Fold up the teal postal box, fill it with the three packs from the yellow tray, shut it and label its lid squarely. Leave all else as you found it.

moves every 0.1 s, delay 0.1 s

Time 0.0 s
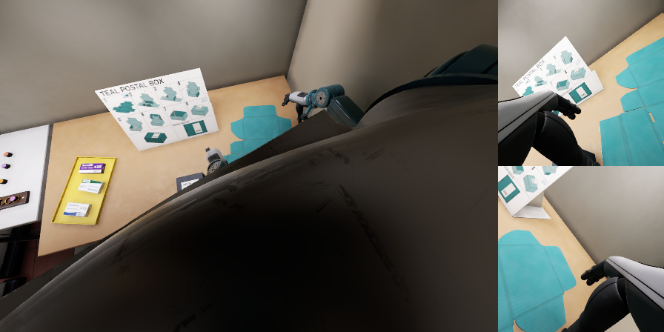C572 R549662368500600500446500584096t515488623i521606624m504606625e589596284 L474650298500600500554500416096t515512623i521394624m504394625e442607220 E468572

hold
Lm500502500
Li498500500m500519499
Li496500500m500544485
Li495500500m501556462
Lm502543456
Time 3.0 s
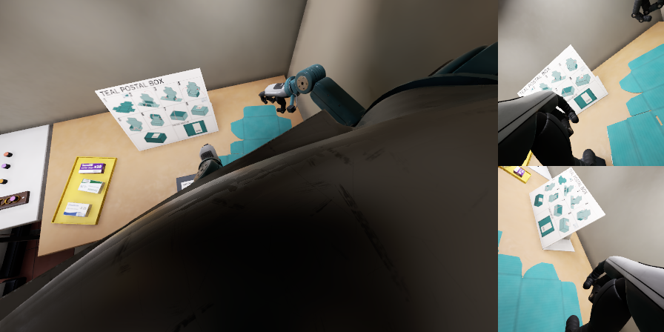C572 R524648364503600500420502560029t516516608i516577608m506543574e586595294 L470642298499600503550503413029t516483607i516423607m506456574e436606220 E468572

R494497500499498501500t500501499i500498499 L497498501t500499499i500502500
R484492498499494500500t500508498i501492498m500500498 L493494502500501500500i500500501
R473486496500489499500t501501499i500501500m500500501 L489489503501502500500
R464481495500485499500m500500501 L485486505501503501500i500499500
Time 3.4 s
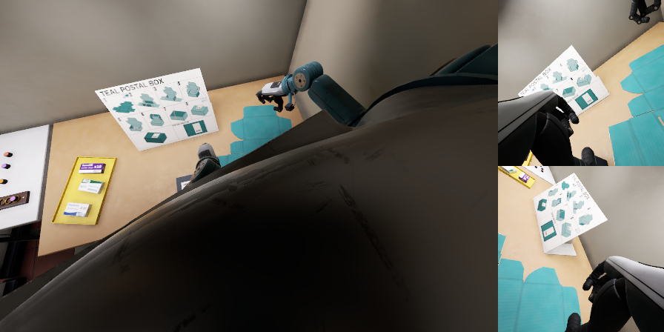C572 R518645363503600500415503553022t516520607i517572607m506544573e584595297 L468640299499600503548503413028t516483607i516424608m506456574e433605220 E468572

R459477494500484500500t500497500i499505501m500500501 L482483506502503501500
R458476494499483500500 L479481506502503501500
R457476493499482499500 L478479507502504500500
R457476493499482499500 L477479507501504501500
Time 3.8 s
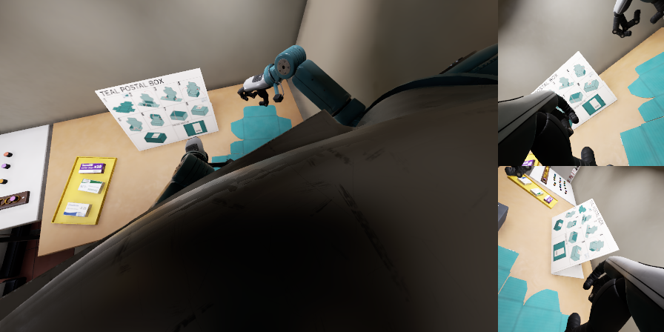C572 R498634359505600500404504527027t516517607i516577608m506544574e575594308 L458631302498600506543506410028t516482606i516424607m506456574e426603221 E468572

R456476493499483500500e465497522 L477479507501504501500
R457476494499483500500 L477479507502504501500
R457477493500483500500 L477478507502504501500e478490504
R457477493500483499500 L478478507502504501500
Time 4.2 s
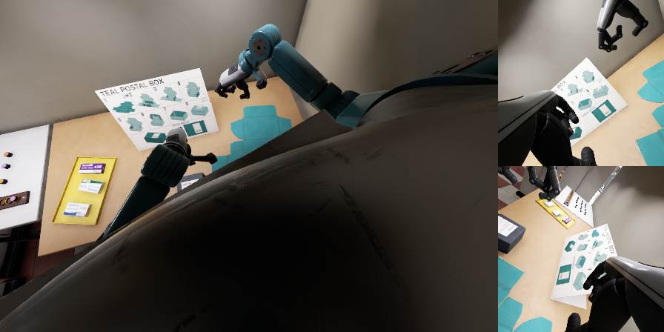C572 R480624356505600501400505502027t516517607i516577608m506544574e559592317 L448621305496600509538509408028t516482606i516424607m506456574e418600222 E468572

R457477493499483499500 L479480507502503500500
R458476494499483499500 L481483506501503500500
R463479494500485500500 L485486504501503501500
R471483495500488500500 L488488503501502501500
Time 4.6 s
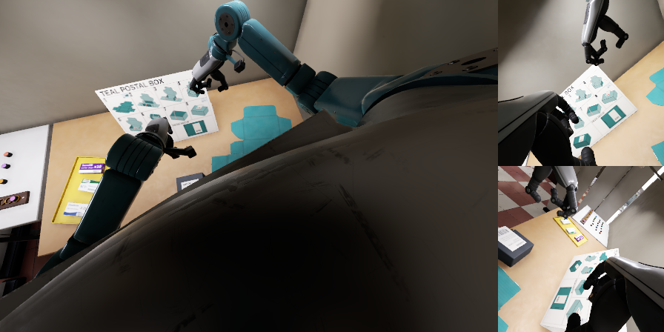C572 R463615354506600501402506479027t516517607i516577608m506544574e542585325 L441614307496599511533512406028t516482606i516424607m506456574e412596223 E468572

R482490497500492500500 L493492502501501500500
R492496499
hold
hold
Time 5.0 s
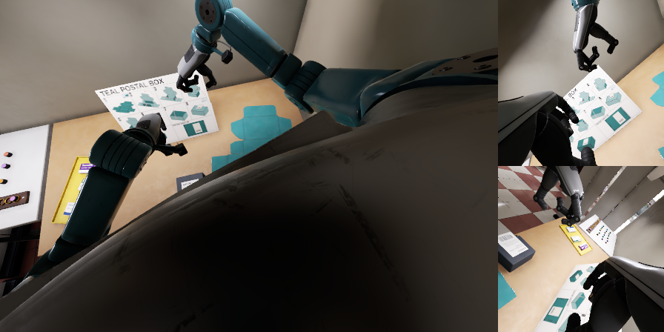C572 R460613353506600502404507474027t516517607i516577608m506544574e537583326 L439613308496599512533512406028t516482606i516424607m506456574e410595223 E468572

hold
B498500496
B493499485
B486498470
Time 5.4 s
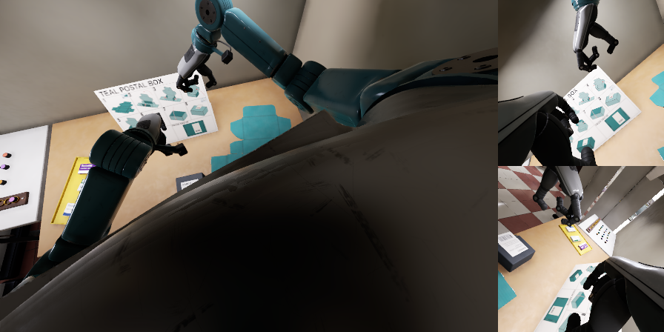C572 R460613353506600502404507474027t516517607i516577608m506544574e536583327 L440613307497599511533512406028t516482606i516424607m506456574e411595222 E468572

B479498456
B473498445
B469498437
R500499499 B467498432
